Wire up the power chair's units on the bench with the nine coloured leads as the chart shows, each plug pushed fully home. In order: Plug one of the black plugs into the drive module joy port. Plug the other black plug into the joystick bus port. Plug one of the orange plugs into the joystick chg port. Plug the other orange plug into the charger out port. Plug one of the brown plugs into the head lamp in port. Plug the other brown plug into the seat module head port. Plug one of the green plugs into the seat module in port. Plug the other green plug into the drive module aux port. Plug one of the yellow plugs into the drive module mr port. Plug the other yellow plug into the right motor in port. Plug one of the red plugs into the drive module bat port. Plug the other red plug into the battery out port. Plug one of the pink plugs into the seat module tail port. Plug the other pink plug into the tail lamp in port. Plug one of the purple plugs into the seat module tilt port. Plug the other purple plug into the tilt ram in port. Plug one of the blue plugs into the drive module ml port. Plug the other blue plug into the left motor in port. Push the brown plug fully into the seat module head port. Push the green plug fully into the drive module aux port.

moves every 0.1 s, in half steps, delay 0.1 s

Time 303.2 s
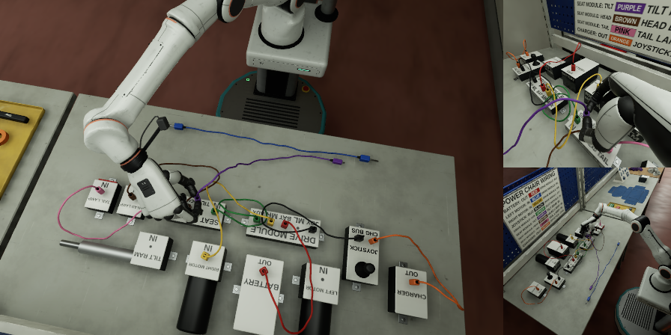C568 R464710307551585513524501403001t522550654i526580657m509564588r486561579l469559572e480637410

R500540500t505517492i504483490
R500518502t504514494i503486492
R502502502t502509497i499490495r499501499
Rt502508497i496492496
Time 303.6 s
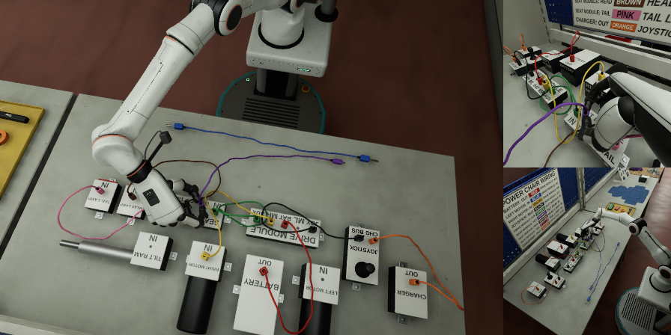C568 R464717307552584514523501403001t524550654i530580657m509564588r486561579l469559572e479639409

Rt502508497
hold
hold
R503498503
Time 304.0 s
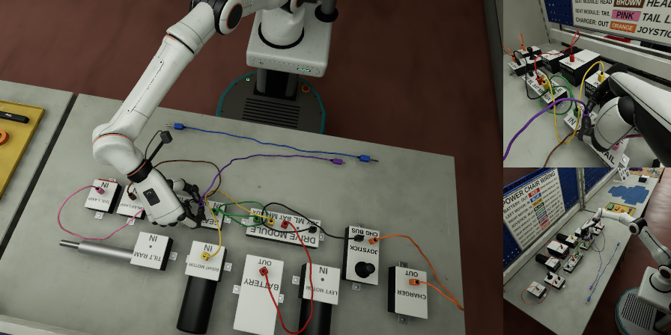C568 R464717306552584513523501403001t524550655i526580657m509564588r485562579l469559572e479639409

hold
hold
hold
R496512499497506493500
